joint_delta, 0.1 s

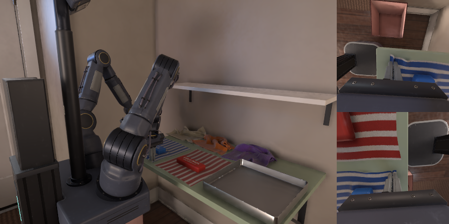R joints -33 53 9 106 -36 41 -19, 356 63 13, 0 1 -100, -100 -1 0, 2. L joints 2 27 -10 124 -32 29 -73, 359 266 13, 0 0 -100, 100 0 0, 2. Torso joints 459. Base. Camera -248 -771 489, 64 74 -22, 76 -65 -1

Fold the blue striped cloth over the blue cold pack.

R501495503498503508497498 L501491504498505512495499 B500500500
